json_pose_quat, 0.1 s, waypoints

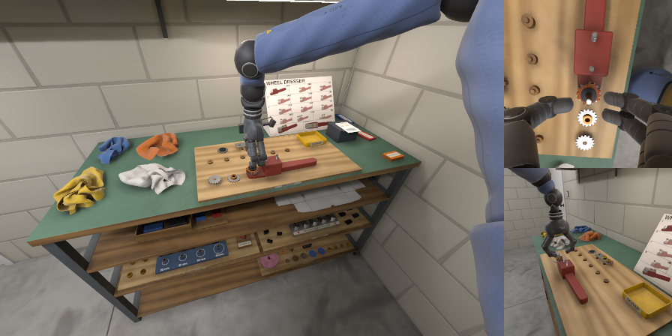R 752 -89 88, 1 0 -100, -99 -16 -1, 45, tips 0 -34 160, 15 33 161, -15 34 161. Camera 142 -14 510, 79 -9 -60, -12 -99 0
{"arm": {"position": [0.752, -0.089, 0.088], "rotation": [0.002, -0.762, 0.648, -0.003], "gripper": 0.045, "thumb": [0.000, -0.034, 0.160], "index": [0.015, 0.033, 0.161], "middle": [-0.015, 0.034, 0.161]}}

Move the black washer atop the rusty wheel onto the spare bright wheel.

{"arm": {"position": [0.752, -0.089, 0.065], "rotation": [0.004, -0.760, 0.650, -0.001], "gripper": 0.038, "thumb": [0.000, -0.030, 0.159], "index": [0.015, 0.028, 0.160], "middle": [-0.015, 0.029, 0.160]}}
